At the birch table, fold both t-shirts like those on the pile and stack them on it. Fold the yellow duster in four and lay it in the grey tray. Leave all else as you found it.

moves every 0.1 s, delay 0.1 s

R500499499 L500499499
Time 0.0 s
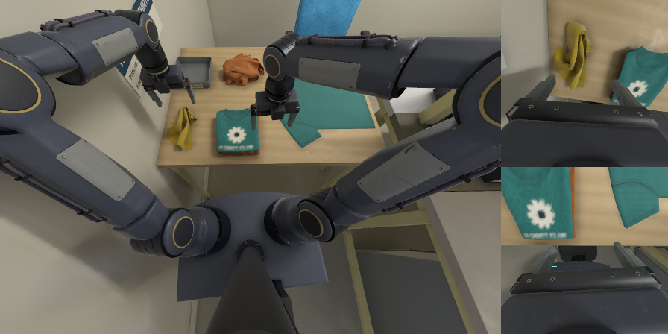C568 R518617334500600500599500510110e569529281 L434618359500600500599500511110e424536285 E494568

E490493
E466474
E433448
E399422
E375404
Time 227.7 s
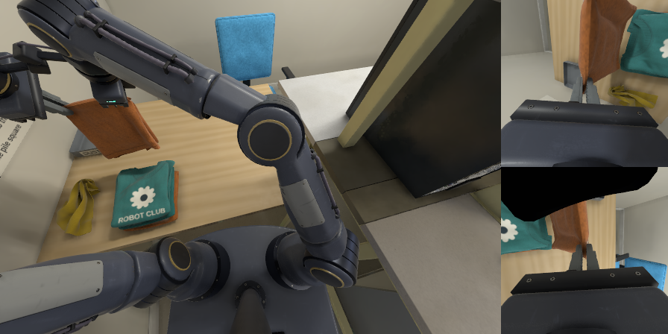C558 R416571344460582541478448583007e510548295 L385571335486586549522551417007e427532236 E495558

R502498499 L502499499
R503498499 L503499499
hold
hold
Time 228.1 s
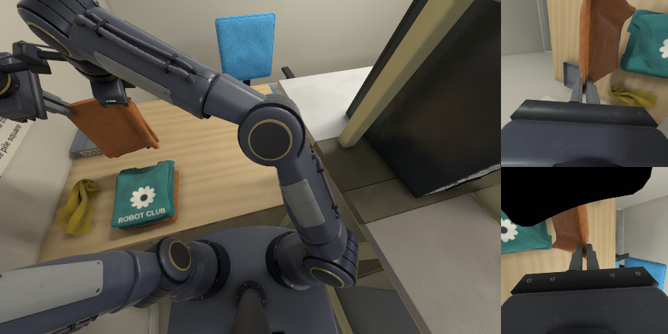C558 R417571344460582541478448583007e510548295 L385571335487586549522551417007e427532236 E495558

hold
hold
hold
hold
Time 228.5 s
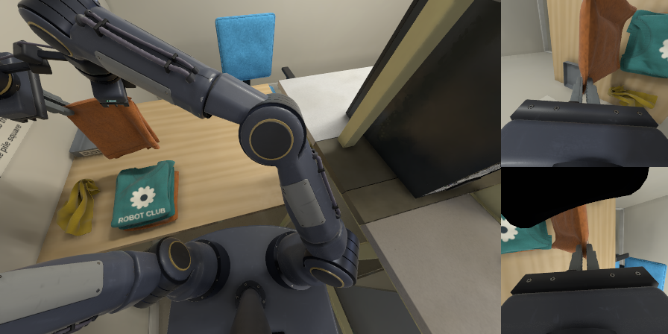C558 R417571344460582541478448583007e510547295 L386571335487586549522551417007e427532236 E495558

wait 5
R501500499 L501500499
R501504502 L500504502501500500500
R500510505501499500500 L499510505502500500500
R499518507503499500500e506501508 L499517507503499501500
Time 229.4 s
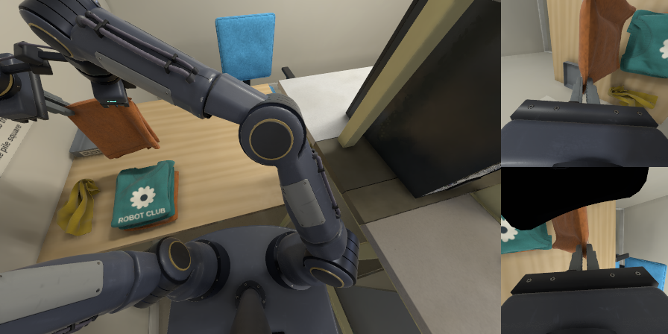C558 R417571345460582541478448583007e510548296 L385572335487586550522552417007e427532236 E495558

R499522507504500501500 L499522507503499501500
R500525505 L500525505503500501500
R501525502502500501500 L501526502503500500500
R501527500502500501500 L501526499503500500500
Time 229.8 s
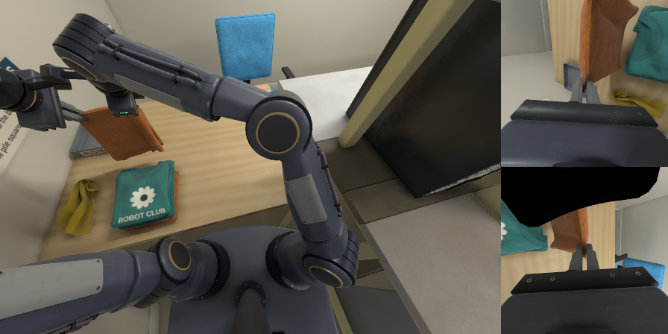C558 R416580348460580544478445581007e513548298 L384581338486584553521555419007e426532236 E495558

R502525497502500501500 L501525496
R504518489502500500500 L504518488502500501500
R507510480502500500500 L506511480
R508505473 L508504474502499501500
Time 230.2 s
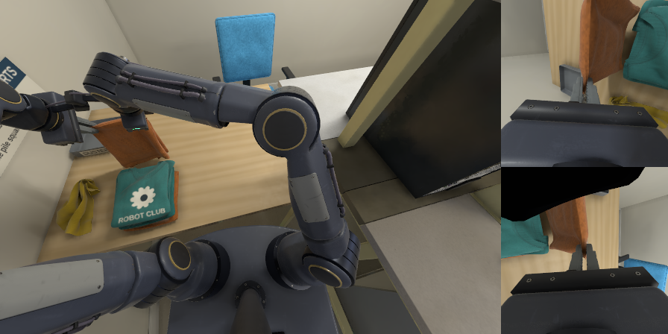C558 R416591346459579546479443579007e516546298 L385591337485582555521557421007e428532234 E495558

R508504472501500501500 L508503473
R508505473 L507504473
R508505473 L508506473
R508507474 L508507473
